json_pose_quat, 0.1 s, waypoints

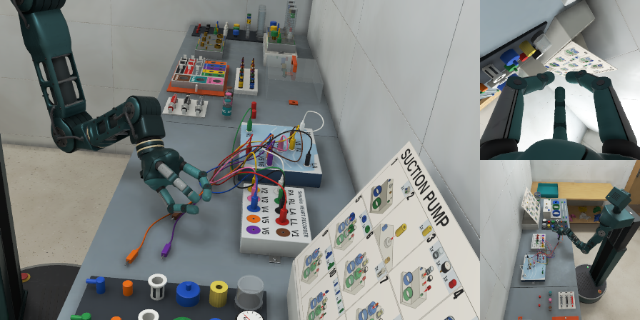R 397 -433 133, 53 -83 -18, 38 3 93, 22, tips 0 -19 152, 17 10 152, -16 9 152. Base. Camera 242 -1289 705, 23 85 -48, 97 -22 9
{"arm": {"position": [0.397, -0.433, 0.133], "rotation": [0.635, 0.691, 0.338, 0.072], "gripper": 0.022, "thumb": [0.000, -0.019, 0.152], "index": [0.017, 0.010, 0.152], "middle": [-0.016, 0.009, 0.152]}, "base": [0.000, 0.000, 0.000]}

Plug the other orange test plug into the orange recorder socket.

{"arm": {"position": [0.367, -0.434, 0.126], "rotation": [0.549, 0.570, 0.608, -0.055], "gripper": 0.021, "index": [0.016, 0.010, 0.153]}}
